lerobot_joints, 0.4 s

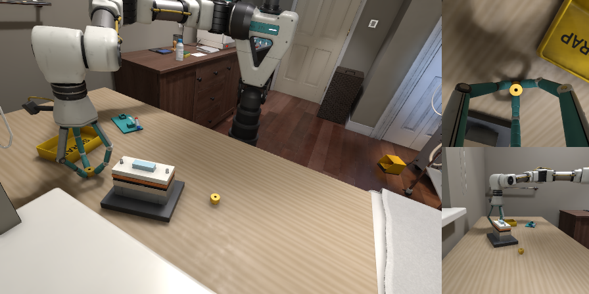R joints 100 35 -103 76 94 -79 -141, 727 -251 800, 1 0 -100, -100 -2 -1, 19, tips 0 -14 199, 14 9 199, -14 9 199. Torso joints 256. Base. Camera 1042 172 1214, -80 -22 -55, -35 93 14
{"j1.pos": 100.1, "j2.pos": 35.2, "j3.pos": -103.0, "j4.pos": 76.1, "j5.pos": 94.4, "j6.pos": -79.4, "j7.pos": -140.7, "grip.pos": 11, "thumb_x.pos": 0.0, "thumb_y.pos": -14.5, "thumb_z.pos": 199.0, "index_x.pos": 14.0, "index_y.pos": 8.7, "index_z.pos": 199.2, "middle_x.pos": -14.3, "middle_y.pos": 9.0, "middle_z.pos": 198.8, "t1.pos": 256.1, "forward.pos": 0.0, "left.pos": 0.0, "turn_left.pos": 0.0}

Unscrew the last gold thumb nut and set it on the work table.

{"j1.pos": 100.1, "j2.pos": 35.2, "j3.pos": -103.0, "j4.pos": 76.1, "j5.pos": 94.4, "j6.pos": -79.5, "j7.pos": -140.7, "grip.pos": 13, "thumb_x.pos": 0.0, "thumb_y.pos": -15.5, "thumb_z.pos": 199.0, "index_x.pos": 15.3, "index_y.pos": 9.6, "index_z.pos": 199.2, "middle_x.pos": -16.0, "middle_y.pos": 10.4, "middle_z.pos": 199.3, "t1.pos": 256.1, "forward.pos": -0.1, "left.pos": -0.1, "turn_left.pos": 0.0}
